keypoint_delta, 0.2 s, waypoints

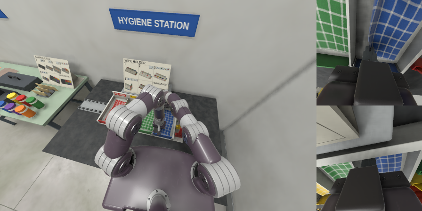R 50 841 546, 1 100 0, 97 -1 -24, 2. L 8 841 354, 0 100 0, 97 0 -24, 2. Base. Camera 865, 0 82 58, 100 0 0

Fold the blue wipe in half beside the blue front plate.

R500503500504500498495500500 L500502500493501499502501497 B500500500
